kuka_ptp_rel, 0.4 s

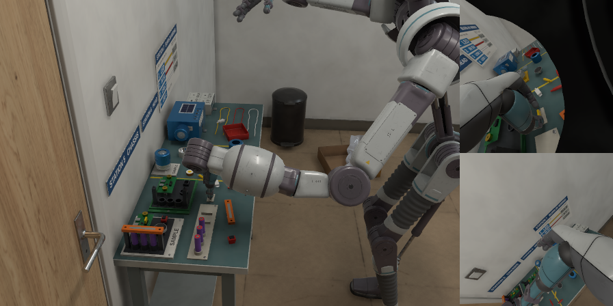R joints 105 36 -60 133 -126 100 -25, 603 25 1372, 46 73 -51, 70 -65 -30, 119, tips 21 -14 152, 30 130 154, 6 130 155. L joints 50 29 -14 76 72 -94 -74, 721 291 839, 0 -5 -100, -8 100 -5, 9, tips 22 -38 153, 24 -80 154, 8 -54 92. Torso joints 517. Base. Camera 504 1614 1807, 10 -85 -52, -99 -11 -1

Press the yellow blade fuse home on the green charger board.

L: PTP_REL {A1 -0.08, A2 -0.10, A3 -0.10, A4 -0.26, A5 -0.09, A6 0.25, A7 -0.23}
L: GRIP(12.8)
L: SET_thumb({thumb_x -0.5, thumb_y 2.8, thumb_z 0.6})
L: SET_index({index_x -0.5, index_y -1.6, index_z 0.7})
L: SET_middle({middle_x 0.9, middle_y 0.0, middle_z 1.0})
